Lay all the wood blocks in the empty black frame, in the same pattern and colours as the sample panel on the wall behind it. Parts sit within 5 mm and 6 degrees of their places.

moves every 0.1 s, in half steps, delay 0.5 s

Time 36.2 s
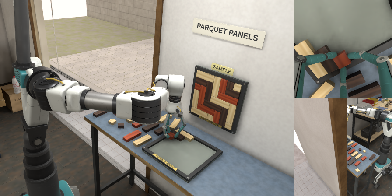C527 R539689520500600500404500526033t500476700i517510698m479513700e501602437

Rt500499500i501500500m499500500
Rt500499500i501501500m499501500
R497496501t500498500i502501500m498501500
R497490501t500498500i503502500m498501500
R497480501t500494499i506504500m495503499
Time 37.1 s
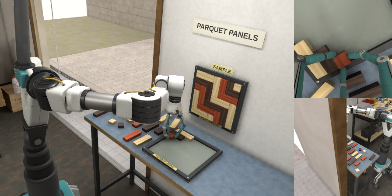C527 R539690520500600500404500526036t500474700i518510699m477514700e501603437

R404488478500466500500i501500500e480494452
R384494474500460500500
R379498472499458502500
R383504473499458502500
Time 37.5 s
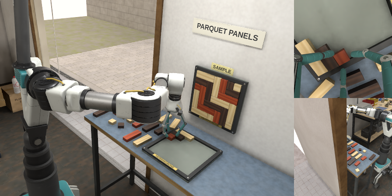C527 R538686520500600500403500525048t500469699i525515699m473516699e500601435

R397510476499460502500
R420516481499464502500
R445516487500472500500
R468512494
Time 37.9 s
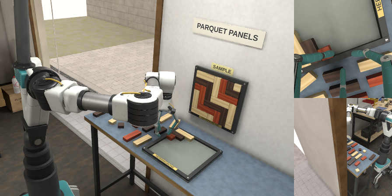C527 R525684517501600500400501509048t500469699i526515699m474515699e498601429

R484506499500492500500
hold
hold
hold
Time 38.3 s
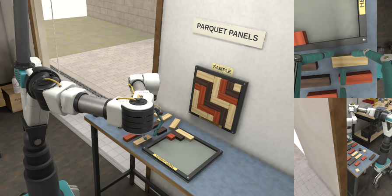C527 R507686512500600500402500483048t500469699i526515699m474515699e494603422

R498514499t500497500i503502500m497502500
R500528500i504502500
R500534500t500497500
R500526500
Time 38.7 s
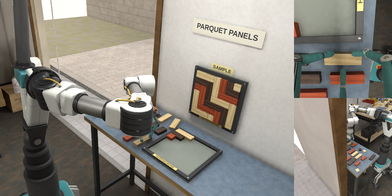C527 R504688512500600500403500477048t500469699i526515699m474515699e494604421

hold
R496504501500500500500
hold
hold
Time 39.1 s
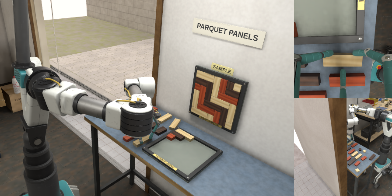C527 R504692512500600500403500478055t500466699i530517699m471517699e494605422

hold
Rt500503500i498499500m502499500
Rt500505500i496498500m504498500
Rt500505500i496498500
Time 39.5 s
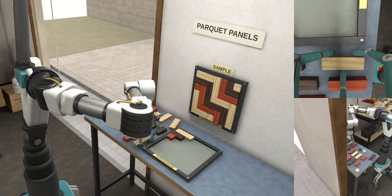C527 R504694512500600500403500478056t500466699i530517699m471517699e494606422

Rt500505500i496498500m504498500
Rt500501500i499500500m500499500
Rt500504499i495497499m505496499
R498494499i494497499m507496499
R498474499t500505499i494497499m508496498
R502452501i495499499m508496498e495480494
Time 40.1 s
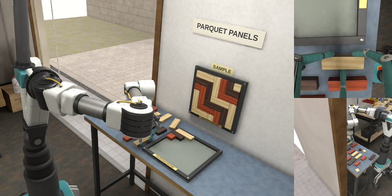C527 R504694512500600500403500478046t500472700i526515699m474516699e495606422

R514438496i496500499
R535442490m507495498
R568460477500498500500i495501499
R598478470
R610494465498496499500
